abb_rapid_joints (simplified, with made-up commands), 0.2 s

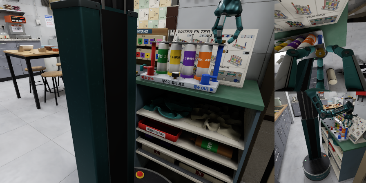R joints -68 18 93 37 -93 119, 176 415 974, 1 0 -100, 74 -68 1, 40, tips 0 -27 152, 25 14 153, -25 14 153. Torso joints 825. Base. Camera 231 -355 983, -49 80 -35, 84 53 2
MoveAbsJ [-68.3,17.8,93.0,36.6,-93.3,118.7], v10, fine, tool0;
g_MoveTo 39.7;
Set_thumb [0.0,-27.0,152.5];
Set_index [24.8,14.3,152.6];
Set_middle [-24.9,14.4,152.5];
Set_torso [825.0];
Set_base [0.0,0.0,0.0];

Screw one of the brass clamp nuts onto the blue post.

MoveAbsJ [-67.6,22.3,85.9,41.3,-104.4,101.3], v150, fine, tool0;
g_MoveTo 28.3;
Set_thumb [0.0,-21.5,151.5];
Set_index [17.8,10.3,151.1];
Set_middle [-17.9,10.4,151.0];
